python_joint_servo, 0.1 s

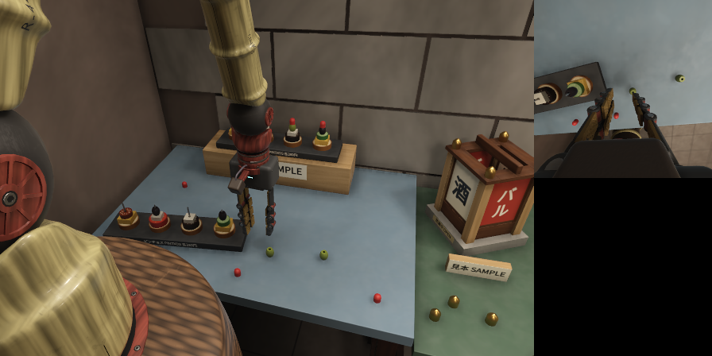R joints 0 30 45 90 2 14 -2, 521 4 88, 0 1 -100, 1 -100 -1, 38. Torso joints 416. Base. Camera -76 -281 685, 75 32 -58, 36 -93 -5
arm.servo_j([-0.002, 0.525, 0.787, 1.573, 0.035, 0.248, -0.041])
arm.gripper.move(0.038)
torso.move(0.416)
base.move(0.000, 0.000, 0.000)

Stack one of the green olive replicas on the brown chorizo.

arm.servo_j([0.037, 0.570, 0.804, 1.549, 0.011, 0.209, -0.057])
